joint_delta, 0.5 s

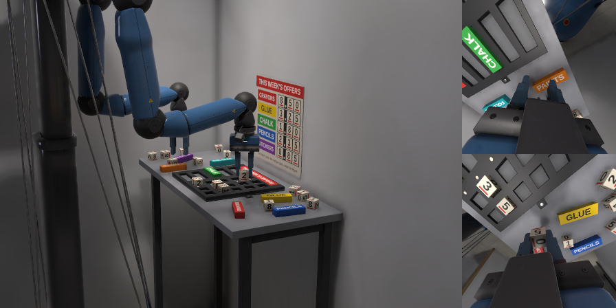R joints -1 1 102 0 -103 -62, 437 -209 102, -1 -1 -100, 89 -45 0, 29. L joints -4 -11 110 1 -100 -127, 367 195 85, -1 -1 -100, -76 65 0, 39. Torso joints 841. Base. Camera -440 -1948 663, 42 87 -25, 90 -43 1

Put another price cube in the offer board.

R378536399502567367495 L669521444495537167500
